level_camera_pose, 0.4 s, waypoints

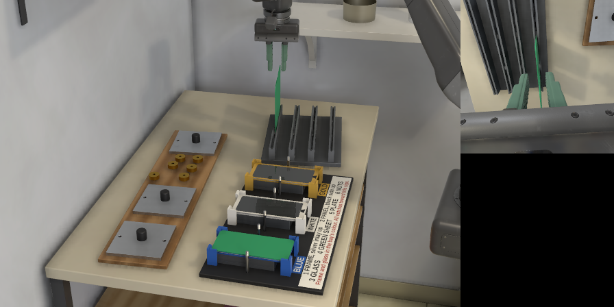R 105 732 1871, 0 100 0, -99 0 13, 24. Base. Camera 948, -1 47 88, 100 2 0
R526683718500600500401500513024 B500500500

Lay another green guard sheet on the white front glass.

R526695717500600500401500513024
